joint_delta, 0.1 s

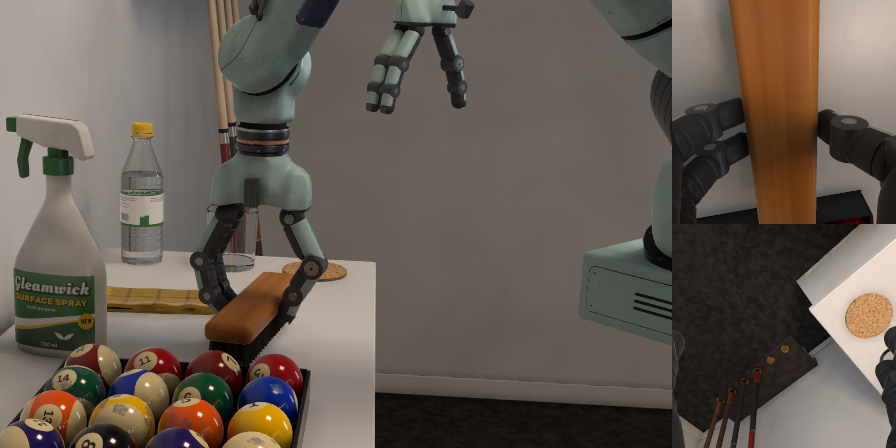R joints -32 49 -4 67 -41 89 -82, 636 40 265, 0 0 -100, 0 100 0, 152, tips 0 -92 177, 15 90 178, -15 90 178. L joints 42 24 9 114 -47 42 19, 444 511 62, 0 0 -100, -81 -58 0, 48, tips 0 34 176, 15 -36 178, -15 -36 178. Torso joints 513. Camera -402 1188 403, 71 -67 -22, -68 -73 4

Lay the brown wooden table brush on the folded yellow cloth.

L484493520477499546444485t500475491i500522494m500521495
